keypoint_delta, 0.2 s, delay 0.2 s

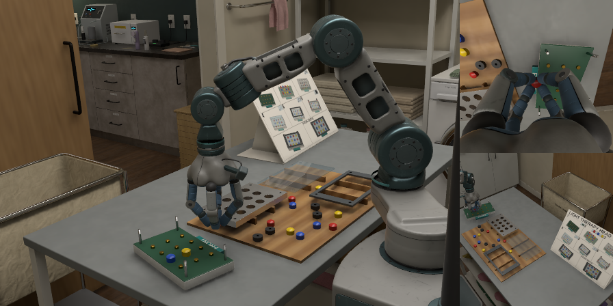R -58 535 1130, 0 100 0, -100 0 7, 14, tips 0 -16 156, 16 0 157, 0 17 157, -17 0 156. Base. Camera 634, -2 32 95, 100 5 0

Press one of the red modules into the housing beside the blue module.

R430515427484501498512501498t500514492i479500488m500479488r520500489 B500500500
